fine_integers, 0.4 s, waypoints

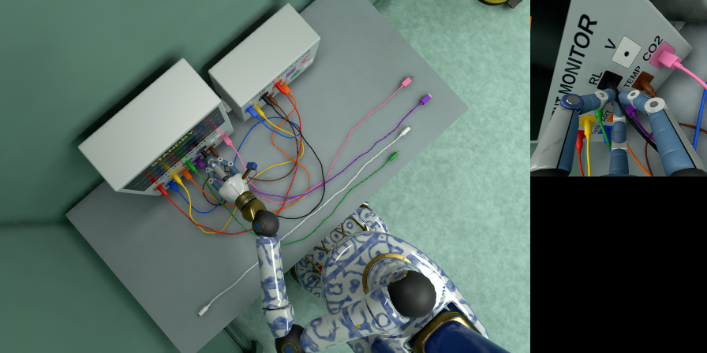R 658 158 109, 95 0 -31, -31 1 -95, 2, tips 0 -14 145, 5 5 146, -5 4 146. Base. Camera 454 125 1274, 6 -5 -100, -66 -75 0
65765,15805,10851,-14291,14415,-10391,229,0,-1364,14512,521,497,14617,-496,435,14562,0,0,0

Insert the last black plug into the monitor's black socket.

66925,15615,10654,-14331,14438,-10379,0,0,-485,14137,-766,-465,13723,779,-414,13769,22,-1,-4
